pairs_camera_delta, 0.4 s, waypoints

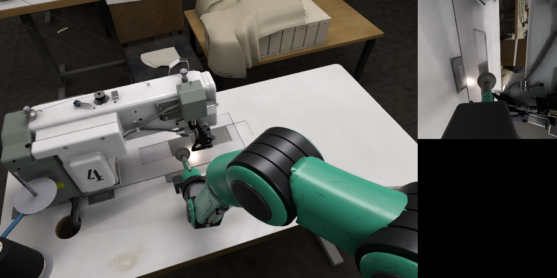R -78 44 881, -25 -40 88, -17 -88 -45, 40. Camera 744, -5 -64 -77

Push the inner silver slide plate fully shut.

position x=+32 y=+41 z=-82 rotation rx=+0.1 ry=+0.2 rz=+0.2
